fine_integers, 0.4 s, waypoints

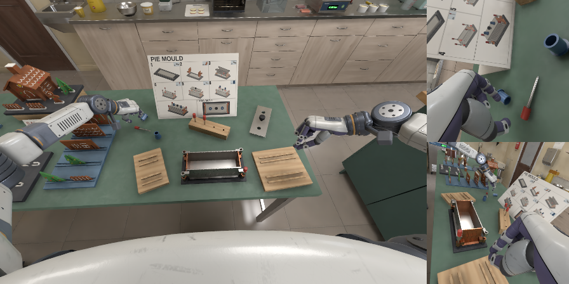R 410 -297 198, -14 45 -88, 60 75 28, 0, tips 15 37 124, 19 48 125, 6 44 68, -10 41 61, -21 40 55. L 691 353 60, 27 21 -94, -63 78 -1, 19, tips 15 -23 124, 16 -71 125, 6 -43 73, -10 -40 65, -21 -39 59. Base. Head -3 55. Camera 122 -4 645, 57 -3 -82, -5 -100 0
41009,-29744,19763,-8494,-26703,-5685,0,1482,3696,12356,1853,4821,12468,621,4357,6834,-971,4086,6086,-2135,4007,5476,69138,35302,5976,-9346,26427,1596,1902,1525,-2314,12397,1552,-7088,12482,616,-4344,7308,-988,-4012,6518,-2101,-3910,5871,0,0,0,-510,9611

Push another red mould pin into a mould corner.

40999,-29738,19754,-8493,-26704,-5688,0,1482,3998,12250,1800,5013,12461,610,4352,6884,-979,4102,6076,-2069,4022,5544,68755,35529,5587,-12854,27429,763,1375,1525,-2511,12428,1525,-6869,12545,619,-4427,7413,-986,-4008,6520,-2194,-3908,5963,1,7,-1,-521,9607
